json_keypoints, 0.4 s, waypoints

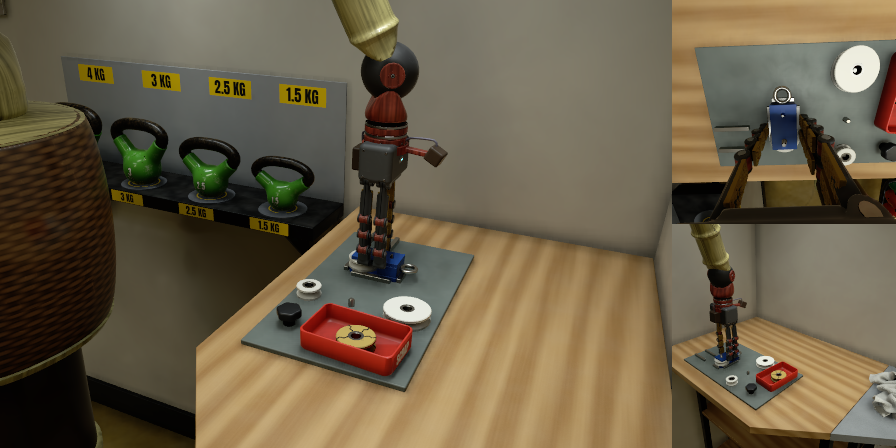R 406 -475 906, 0 1 -100, -98 -21 -1, 50. Base. Camera -324 -907 1303, 75 53 -39, 59 -81 2
{"arm": {"points": [405.3, -476.3, 1025.7, 439.8, -467.5, 905.9, 371.8, -482.4, 905.4]}, "base": [0.0, 0.0, 0.000]}

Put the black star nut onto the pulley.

{"arm": {"points": [405.0, -475.8, 1026.3, 442.1, -466.5, 906.6, 368.9, -482.5, 906.0]}, "base": [0.1, 0.0, 0.000]}
